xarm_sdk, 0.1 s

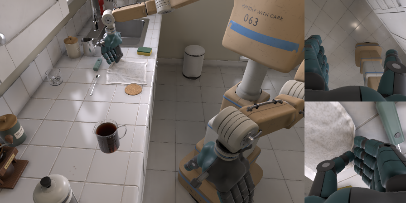R 373 -750 54, -1 2 -100, 19 -98 -2, 0, tips 0 -15 181, 43 7 184, 14 7 184, -14 7 184, -43 7 184. L 653 241 181, 0 0 -100, 0 -100 0, 156, tips 0 97 180, 43 -93 183, 14 -93 183, -14 -93 183, -43 -93 183. Camera 999 372 817, -48 -57 -67, -76 65 0
right.set_servo_cartesian([372.9, -750.3, 53.6, -179.0, 0.4, 11.1])
right.set_gripper_position(0)
right.move_thumb(0.0, -15.3, 181.0)
right.move_index(42.7, 7.4, 183.8)
right.move_middle(14.2, 7.4, 183.8)
right.move_ring(-14.2, 7.4, 183.8)
right.move_little(-42.7, 7.3, 183.8)
left.set_servo_cartesian([653.2, 241.2, 180.9, -179.9, 0.1, 0.0])
left.set_gripper_position(850)
left.move_thumb(0.0, 96.6, 180.2)
left.move_index(42.7, -93.4, 183.4)
left.move_middle(14.2, -93.4, 183.4)
left.move_ring(-14.2, -93.4, 183.4)
left.move_little(-42.7, -93.4, 183.4)

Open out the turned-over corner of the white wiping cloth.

right.set_servo_cartesian([373.9, -752.6, 53.6, -179.3, 0.4, 11.1])
right.set_gripper_position(84)
right.move_thumb(0.0, -27.3, 178.9)
right.move_index(42.7, 26.0, 183.3)
right.move_middle(14.2, 22.1, 182.8)
right.move_ring(-14.2, 22.1, 182.8)
right.move_little(-42.7, 26.0, 183.2)
left.set_servo_cartesian([652.8, 241.3, 181.1, -179.9, 0.1, 0.0])
